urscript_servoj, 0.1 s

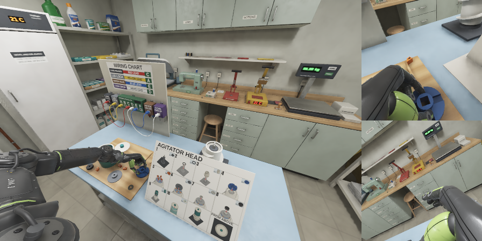R joints 66 104 -47 113 -58 36 -122, 441 -365 470, 40 83 -38, 90 -44 -4, 96, tips 15 -12 123, 21 106 124, 4 106 125, -13 107 122, -28 104 102. L joints 49 80 -86 80 153 -33 -51, 417 431 32, -7 -47 -88, -99 17 -1, 18, tips 15 -23 124, 15 -69 126, 6 -43 74, -10 -40 66, -22 -40 60. Torso joints 459. Base. Camera 103 37 650, 77 35 -53, 41 -91 0
servoj([1.1505, 1.8160, -0.8265, 1.9762, -1.0059, 0.6349, -2.1259]) # right
rq_move(0) # right
set_thumb([0.015, -0.012, 0.123]) # right
set_index([0.021, 0.106, 0.124]) # right
set_middle([0.004, 0.106, 0.125]) # right
set_ring([-0.013, 0.107, 0.122]) # right
set_little([-0.028, 0.104, 0.102]) # right
servoj([0.8562, 1.4039, -1.4946, 1.3901, 2.6767, -0.5769, -0.8821]) # left
rq_move(208) # left
set_thumb([0.015, -0.023, 0.124]) # left
set_index([0.015, -0.069, 0.126]) # left
set_middle([0.006, -0.043, 0.074]) # left
set_ring([-0.010, -0.040, 0.066]) # left
set_little([-0.022, -0.040, 0.060]) # left
set_torso([0.459])
set_base([0.000, 0.000, 0.0000])

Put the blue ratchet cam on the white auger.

rq_move(218) # left
set_thumb([0.015, -0.027, 0.124]) # left
set_index([0.016, -0.064, 0.125]) # left
set_middle([0.006, -0.043, 0.075]) # left
set_little([-0.021, -0.040, 0.060]) # left
set_base([0.000, 0.000, 0.0002])
